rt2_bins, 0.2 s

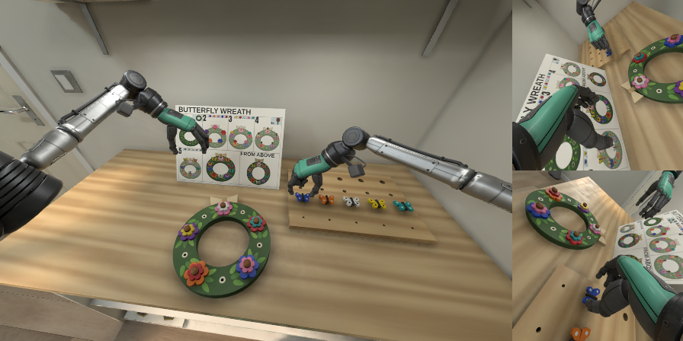R 538 -121 77, -1 1 -100, 12 99 1, 30, tips 15 16 124, 15 78 126, 6 44 74, -10 40 66, -21 39 60. L 620 251 177, 0 0 -100, -14 99 0, 78, tips 15 0 124, 21 -93 125, 4 -93 125, -12 -93 122, -27 -91 108. Base. Head 3 32. Camera 148 4 481, 78 4 -63, 5 -100 -1

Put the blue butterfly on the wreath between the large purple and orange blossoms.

0 132 121 121 128 128 133 176 128 128 128 128 128 128 128 128 128 128 128 128 128 128 128 128 128 128 128 128 128 48 128 128 128 128 128 128 128 128 128 128 128 128 128 128 128 128 128 128 128 128
